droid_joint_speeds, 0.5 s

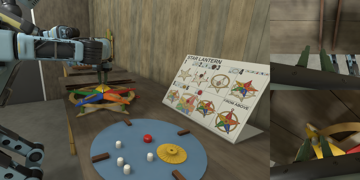R joints 114 -2 -88 70 83 -91 22, 524 74 74, 1 -1 -100, 77 -64 1, 27. L joints 129 74 -90 127 -83 96 -139, 397 337 157, -1 0 -100, -20 -98 0, 28. Torso joints 366. Base. Camera 265 -899 338, 43 85 -30, 90 -44 3

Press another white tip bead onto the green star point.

[0.08, 0.37, 0.06, 0.47, 0.09, -0.10, 0.25, 0.67, 0.00, 0.00, 0.00, 0.00, 0.00, 0.00, 0.00, 0.75, 0.002, 0.000, 0.000, 0.000]
